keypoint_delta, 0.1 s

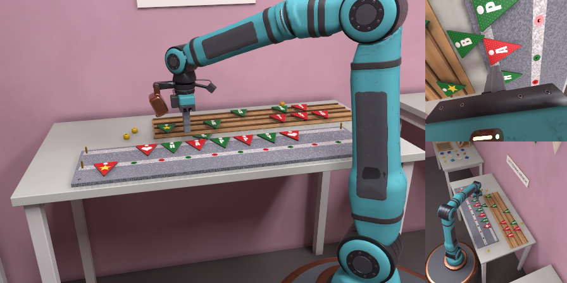R -94 432 1177, 1 100 0, 19 0 -98, 0. Camera 499, -1 38 93, 100 3 0

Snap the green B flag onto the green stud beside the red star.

R502499504487501537514501461
